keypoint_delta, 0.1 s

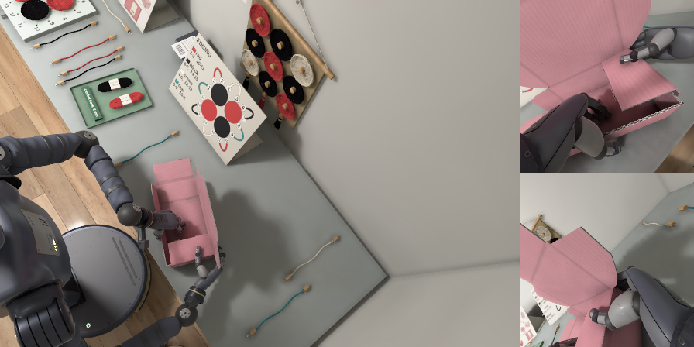R 33 1288 177, -23 10 97, 97 6 23, 43, tips 27 18 125, 21 77 126, 4 77 126, -13 84 122, -27 82 109. L -103 1348 234, 6 97 -25, -94 -3 -34, 51, tips 15 -12 125, 21 -75 127, 4 -80 125, -12 -70 121, -28 -77 111. Camera 2169, 16 93 34, 99 -17 0

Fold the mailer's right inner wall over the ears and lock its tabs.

R500507500504502501495500499t489500500i500499500m500498500r500500500l500500500 L485486506505508479576478506t500519499i500477499m500481501r500471501l500478495
